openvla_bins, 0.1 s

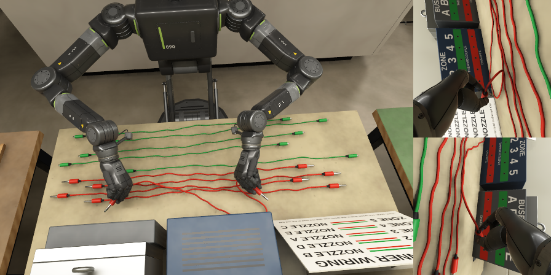R -295 197 830, -38 83 42, 80 52 -29, 3, tips 15 34 124, 16 58 126, 6 45 62, -10 43 56, -22 42 51. L 161 166 836, 53 79 30, 73 -61 31, 2, tips 15 -36 125, 15 -61 126, 7 -45 63, -11 -44 55, -22 -42 51. Base. Camera 887, -2 -47 -88

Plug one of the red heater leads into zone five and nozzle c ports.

130 127 128 127 124 118 0 128 126 129 127 130 129 128 128 128 128 128 128 128 128 128 110 128 128 128 134 138 0 128 128 128 128 128 128 128 128 128 128 128 128 128 128 128 128 128 128
